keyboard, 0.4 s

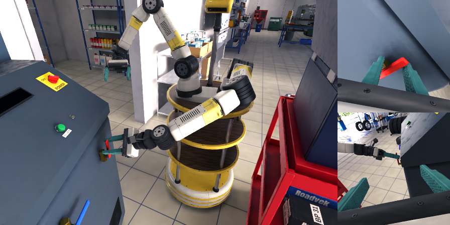R -282 340 968, 11 34 -93, -99 2 -11, 110. L -255 512 596, -92 34 19, -4 -56 83, 41. Camera 1405, 1 50 87, 100 -1 0

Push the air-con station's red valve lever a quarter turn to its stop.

L> s3 i3 x6
